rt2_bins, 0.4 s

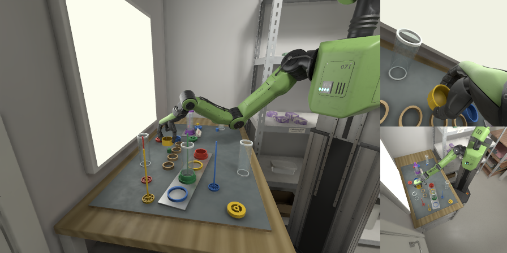R 555 -430 91, 0 -3 -100, 58 -81 2, 48, tips 15 14 124, 23 77 126, 6 77 125, -10 41 57. Base. Camera 802 302 412, -43 -85 -32, -89 45 0

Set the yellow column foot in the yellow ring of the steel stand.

0 106 193 133 130 128 171 167 128 128 128 128 128 128 128 128 128 128 128 128 128 128 128
